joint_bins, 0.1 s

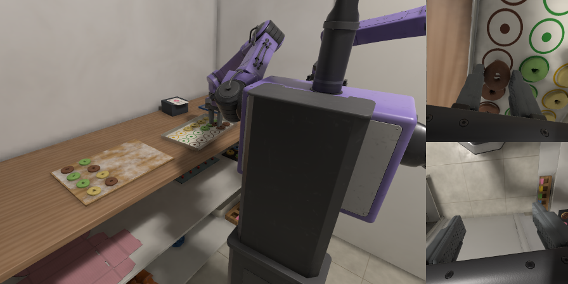R joints 144 8 69 100 116 90 -132, 355 56 267, 0 0 -100, 0 100 0, 94. L joints 126 -1 -51 105 71 -60 -62, 396 525 56, 0 0 -100, -1 100 0, 36. Torso joints 691. Base. Camera -547 -98 534, 74 50 -46, 57 -82 2

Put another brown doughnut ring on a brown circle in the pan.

128 128 128 128 128 128 128 255 125 130 131 127 129 132 126 95 128 128 128 128
